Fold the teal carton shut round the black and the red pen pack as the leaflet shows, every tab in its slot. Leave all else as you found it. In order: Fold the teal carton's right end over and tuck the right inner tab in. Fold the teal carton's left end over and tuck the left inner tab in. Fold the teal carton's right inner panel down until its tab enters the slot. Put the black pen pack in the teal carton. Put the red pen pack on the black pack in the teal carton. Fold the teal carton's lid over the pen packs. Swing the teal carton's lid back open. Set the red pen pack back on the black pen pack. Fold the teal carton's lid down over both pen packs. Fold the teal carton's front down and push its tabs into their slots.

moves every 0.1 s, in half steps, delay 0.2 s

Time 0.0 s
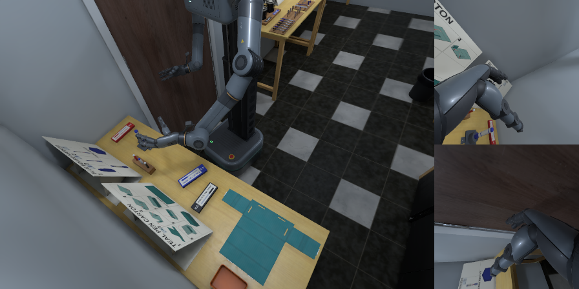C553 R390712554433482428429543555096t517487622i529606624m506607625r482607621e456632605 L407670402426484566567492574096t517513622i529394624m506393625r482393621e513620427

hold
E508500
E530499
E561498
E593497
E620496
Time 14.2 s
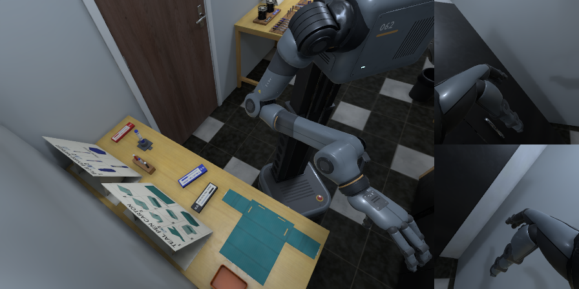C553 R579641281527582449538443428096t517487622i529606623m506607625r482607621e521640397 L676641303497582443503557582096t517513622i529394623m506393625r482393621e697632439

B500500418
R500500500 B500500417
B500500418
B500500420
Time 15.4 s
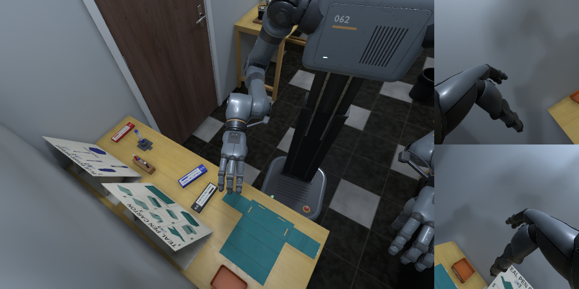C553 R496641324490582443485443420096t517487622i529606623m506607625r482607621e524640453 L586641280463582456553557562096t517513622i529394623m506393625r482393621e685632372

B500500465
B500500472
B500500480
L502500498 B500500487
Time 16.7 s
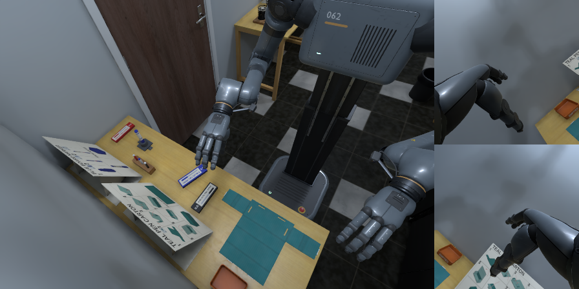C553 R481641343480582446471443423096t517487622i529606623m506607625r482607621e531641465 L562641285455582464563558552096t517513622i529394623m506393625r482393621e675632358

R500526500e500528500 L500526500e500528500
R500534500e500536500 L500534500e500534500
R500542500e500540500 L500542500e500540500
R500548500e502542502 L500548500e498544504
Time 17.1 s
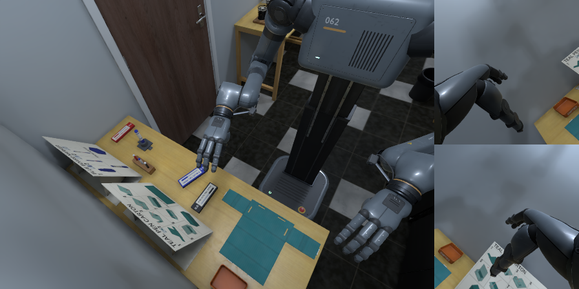C553 R481645343480582446471443423096t517487622i529606623m506607625r482607621e531644465 L562646285455582464563557552096t517513622i529394623m506393625r482393621e675635358

R500550502e504540502 L498550500e498544504
R500544502e502540502 L498544500e498540500
R500540500e500540500 L500538500e500540500
R500538500e498540500 L500538500e500540500
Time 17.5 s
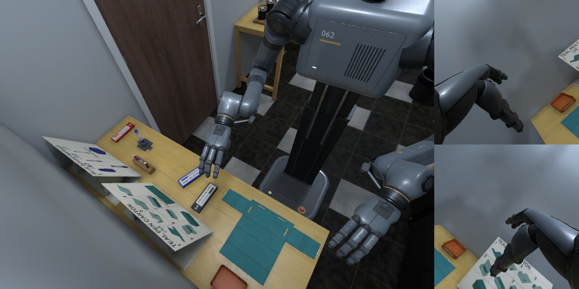C553 R481655343480582446471443423096t517487622i529606623m506607625r482607621e531653466 L562655285455582464563557552096t517513622i529394623m506393625r482393621e675645359

R500540500e500540500 L500540500e500540500
R500540500e500540500 L500538500e500540500
R500540500e500540500 L500540500e500540500
R500540500e498540500 L502540500e502540500
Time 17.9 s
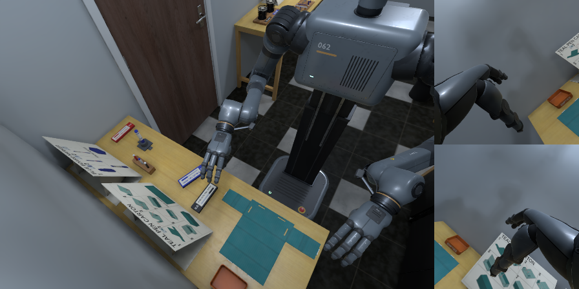C553 R481665343480582446471443423096t517487622i529606623m506607625r482607621e531662466 L562665285455582464563557552096t517513622i529394623m506393625r482393621e675654358

R500540500e500542500 L502540500e502540502
R500538500e500542498 L500538500e500540500
R500540500e500540500 L500540502e500540500
R500540500e498540500 L500540502e500540500
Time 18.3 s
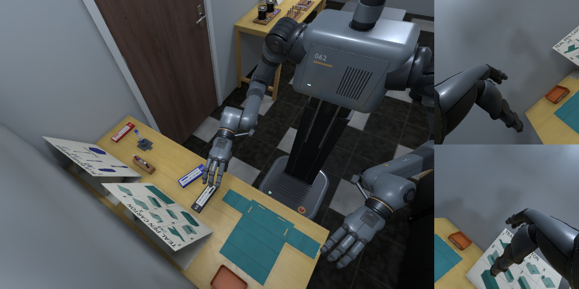C553 R481674343480582446471443423096t517487622i529606623m506607625r482607621e531671466 L562674285455582464563558552096t517513622i529394623m506393625r482393621e675662359

R500540500e500542500 L500540500e500540500
R500540500e500540500 L500540500e500540500
R500540500e500540500 L500540500e500540500
R500540500e500540500 L500540500e500540500
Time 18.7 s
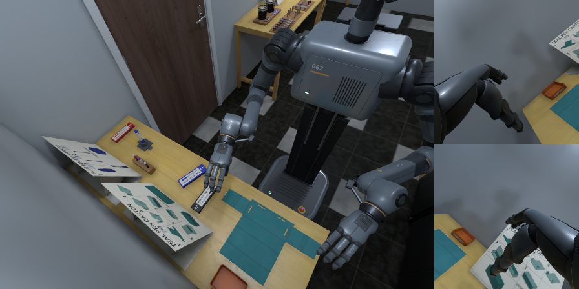C553 R481682343480582446471443423096t517487622i529606623m506607625r482607621e531680466 L562682285455582464563558552096t517513622i529394623m506393625r482393621e675672359

R500540500e500540500 L500540500e500540500
R500538500e500540500 L500538500e500540498
R500538500e500540500 L500540500e500540500
R500538500e500540500 L500538500e500540500
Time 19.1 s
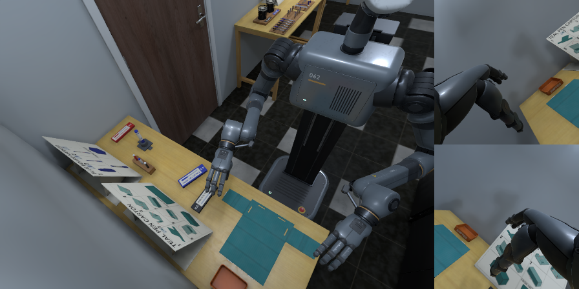C553 R481692343480582446471443423096t517487622i529606623m506607625r482607621e531689466 L562692285455582464563557552096t517513622i529394623m506393625r482393621e675680359

R500540500e500540500 L500540500e500540500
R500536500e498540500 L500536500e502538498
R500528500e496540498 L500528500e502536494
R500518500e496530498 L500518500e502526494
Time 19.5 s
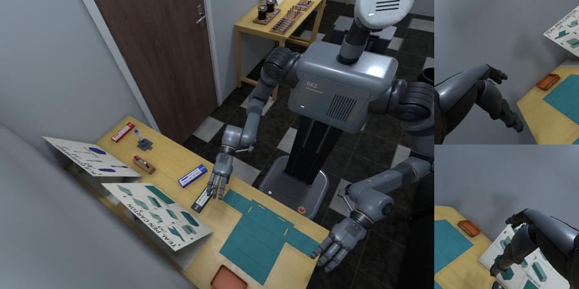C553 R481700343480582446471443423096t517487622i529606623m506607625r482607621e531698466 L562701285455582464563557552096t517513622i529394623m506393625r482393621e675689359

R500510500e498514500 L500510500e502512498
hold
hold
E497500
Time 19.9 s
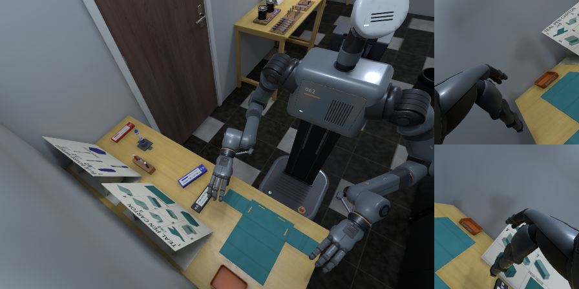C553 R481704343480582446471443423096t517487622i529606623m506607625r482607621e531704465 L562704285455582464563558552096t517513622i529394623m506393625r482393621e675695358

E479500
E449500
L500500500 E416500
E394500
E391500
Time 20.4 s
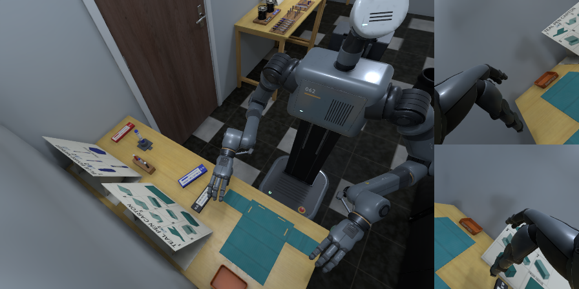C553 R481704343480582446471443423096t517487622i529606623m506607625r482607621e531704465 L562704285455582464563558552096t517513622i529394623m506393625r482393621e675695358

E406500
E438500
hold
hold
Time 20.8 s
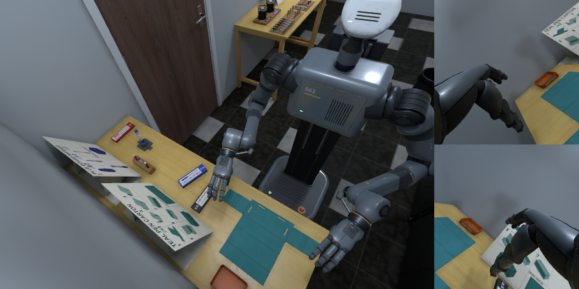C553 R481704343480582446471443423096t517487622i529606623m506607625r482607621e531704465 L562704285455582464563557552096t517513622i529394623m506393625r482393621e675695358

hold
hold
hold
hold
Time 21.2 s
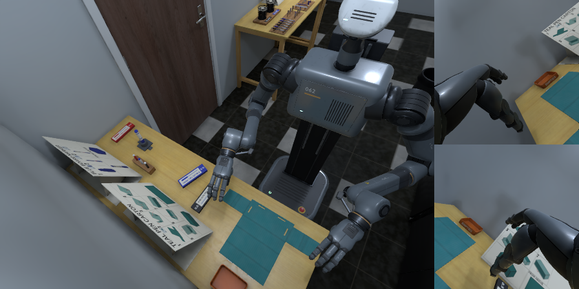C553 R481704343480582446471443423096t517487622i529606623m506607625r482607621e531704465 L562704285455582464563557552096t517513622i529394623m506393625r482393621e675695358

hold
Rm500496500
Rm500476498r501485502
Rm500450481r504457493
Ri500499500m500446458r505439466
Rm500468458r503454449
Rm500489475r501481457
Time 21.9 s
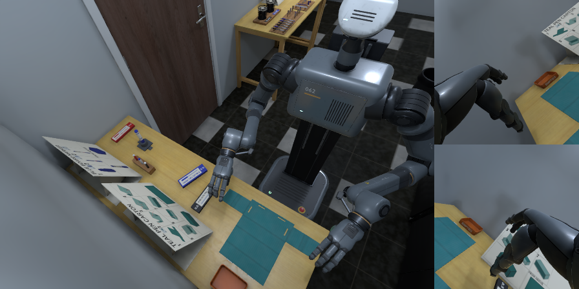C553 R481704343480582446471443423088t517487622i529606623m506578620r484586622e531704465 L562704285455582464563557552096t517513622i529394623m506393625r482393621e675695358

hold
Rm500498495r500500493
R500502500500498500500t500501500i500496501m500499496 L498502501
R500516507507482502500t500507502i499488502 L483512510504498499500
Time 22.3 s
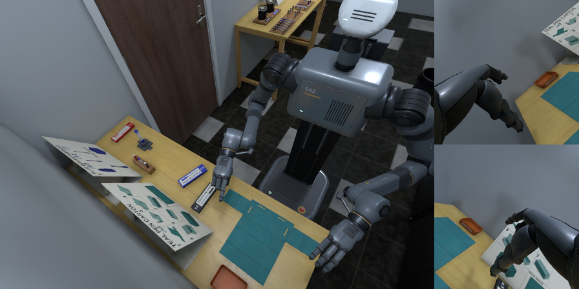C553 R481704343480582446471443423071t517487622i529605624m506545579r487540569e531704465 L562704285455582464563557552096t517513622i529394623m506393625r482393621e675695358

R501536514514460505500t500512502i499484499 L460526523510496500500
R498548517518450504500t500514501i499487495 L446532531511494502500
R496550518517448502500i499489489 L443534531510494500500
R501542514517450502500i499489486 L450532527512494499500
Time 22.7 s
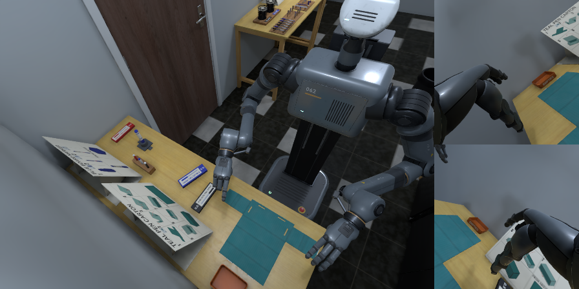C553 R482708344486584448484446417059t517493623i528593625m506544575r487540567e519697472 L559707287456583466562556555096t517513622i529394623m506393625r482393621e671698359

R500536513517454502500t500503495i500496493e382364486 L458532524513494500500
R495538516518458504500t500508490i500497496e423408471 L458530524510494500500
R495542516518454504500t500511485i500498498e461470462 L455532527510494500500
R499544516518448504500t500509490i500500499 L450534530511494502500
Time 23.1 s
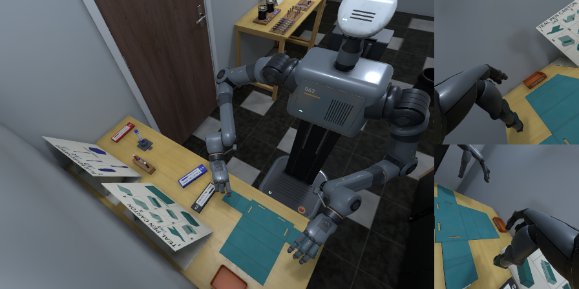C553 R482717347500590456514456411041t517503623i527578611m506544575r487540567e490669476 L548713293457586471560551562096t517513622i529394623m506393625r482393621e659705364

R505542514517446502500t500503502i500494498m500500499r500500499 L446534531513494500500
R505544514518446501500t500500498i500499500m500501500r500499500 L447534530513494500500e457510500
R505548514520446503500t500502497i500498499m500501500r500500499 L447536530513494500500e472504479
R504542512516454505500t501509494i500495498m500500498r500500498 L457530523510494500500e478500474
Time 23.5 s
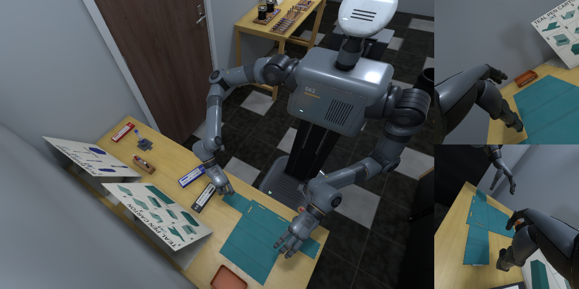C553 R482728352512595472551470419028t517515611i527576609m506544575r487540567e484668466 L536722300459588477556545570096t517513622i529394623m506393625r482393621e647708369

R502520506510476503500t500500498i500501500m500499500r500500501 L478514511e489500486
Rt500498499r500500501 L495502506
hold
hold
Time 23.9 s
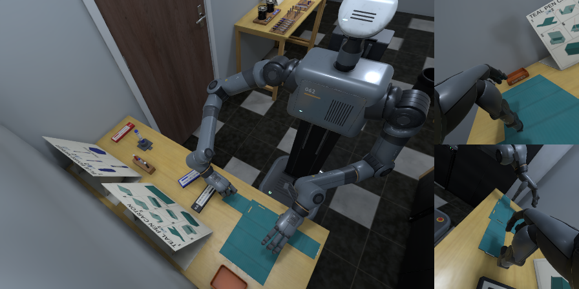C553 R483736354516598486574479436021t518520608i526572608m506544573r487540565e481672455 L527728305460590481553540575096t517513622i529394623m506393625r482393621e642709365

hold
L500502497
R497502500 L500502497
hold
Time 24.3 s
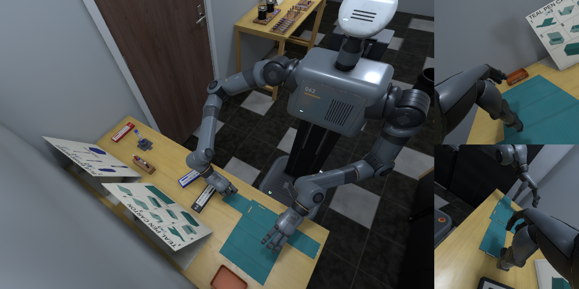C553 R483736355516598487574479436026t517517607i527575609m506543574r487540566e481672455 L527728306459589481553540575096t517513622i529394623m506393625r482393621e642709365

hold
R505522504 L501524502
R508544507 L503548500
R509552508 L503554500
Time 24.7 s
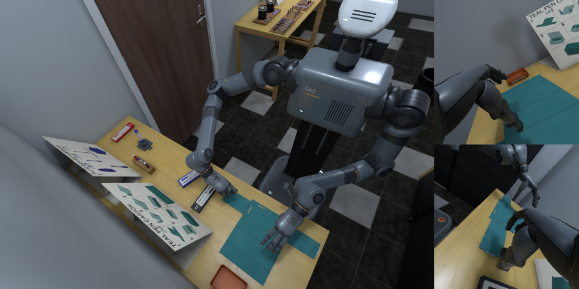C553 R483736355516598487574479436026t517517607i527575609m506543574r487540566e481672455 L527728305459589481553540575096t517513622i529394623m506393625r482393621e642709365

R508550507 L501550502500502500500e508498497
R506544505 L501542502e512496483
R505534504 L502532499e507498490
R501526502 L502526499
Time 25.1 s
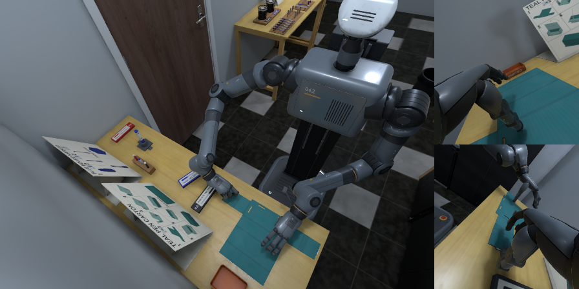C553 R485747356516598487574479436026t517517607i527575609m506543574r487540566e484676454 L528739305459590482554540574096t517513622i529394623m506393625r482393621e643709367

R501524502 L501524502
R503526500 L500526500
hold
Rt500498502 L499526496t501504499
